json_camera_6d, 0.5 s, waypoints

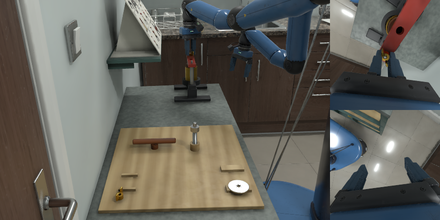R 398 -206 1803, -11 90 42, -57 -40 71, 94. L 124 -283 1645, 4 91 41, -96 15 -25, 20. Base. Camera 1408, -4 -91 -40
{"right": {"position": [0.398, -0.206, 1.803], "rotation": [-0.811, 0.158, -0.564, -0.574, -0.403, 0.713], "gripper": 0.094}, "left": {"position": [0.124, -0.283, 1.645], "rotation": [0.292, 0.380, -0.878, -0.956, 0.151, -0.252], "gripper": 0.020}, "base": [0.000, 0.000, 0.000]}

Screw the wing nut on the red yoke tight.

{"right": {"position": [0.398, -0.206, 1.803], "rotation": [-0.811, 0.158, -0.564, -0.574, -0.404, 0.712], "gripper": 0.094}, "left": {"position": [0.124, -0.282, 1.644], "rotation": [-0.718, 0.303, -0.627, -0.695, -0.263, 0.669], "gripper": 0.011}, "base": [0.000, 0.000, 0.000]}
